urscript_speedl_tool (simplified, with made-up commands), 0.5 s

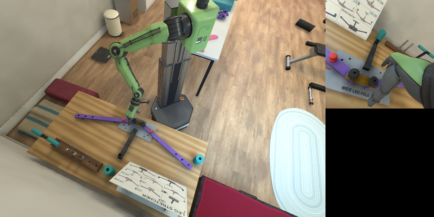R -160 1047 484, 0 100 1, -55 1 -84, 72, tips 16 -12 123, 15 106 124, 7 44 74, -10 40 66. Base. Camera 1139, 5 88 48, 100 -5 0

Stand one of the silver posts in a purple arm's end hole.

speedl(in_tool([0.170, 0.017, -0.054, -0.14, -0.08, -0.43]), a=5)
rq_move(143)
set_thumb([0.000, 0.041, 0.003])
set_index([0.000, -0.045, 0.002])
set_middle([0.000, 0.000, 0.000])
set_ring([0.000, 0.000, 0.000])
set_base([0.000, 0.000, 0.000])
